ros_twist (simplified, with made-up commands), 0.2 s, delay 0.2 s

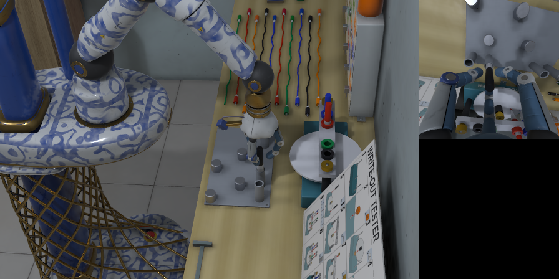R 483 -127 113, 0 0 -100, 38 92 0, 27, tips 0 -22 146, 18 10 147, -19 11 147. Base. Camera 544 -1331 1302, -11 72 -68, 99 8 -7

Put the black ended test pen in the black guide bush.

twist: {linear: {x: 0.000, y: 0.000, z: 0.000}, angular: {x: 0.00, y: 0.00, z: 0.00}}
gripper: {position: 0.000}
thumb: {thumb_x: 0.000, thumb_y: 0.018, thumb_z: 0.000}
index: {index_x: -0.016, index_y: -0.009, index_z: 0.000}
middle: {middle_x: 0.016, middle_y: -0.006, middle_z: 0.000}
cmd_vel: {linear: {x: 0.000, y: 0.000}, angular: {z: 0.00}}
